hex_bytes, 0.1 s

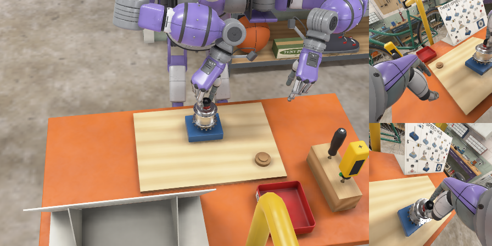R 89 969 944, 0 100 -1, -73 0 -69, 13, tips 14 27 124, 15 66 125, 7 44 63, -10 43 56. L 347 961 991, -26 97 2, 8 0 100, 33, tips 15 -13 124, 15 -80 126, 6 -44 74, -10 -40 66. Camera 1119, 2 75 66, 100 -2 0

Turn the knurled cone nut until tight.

8048057FD7F87FA5B3D818008008007FE80C802800800800800800800800800800800800800A74800800800800800800800800800800800800
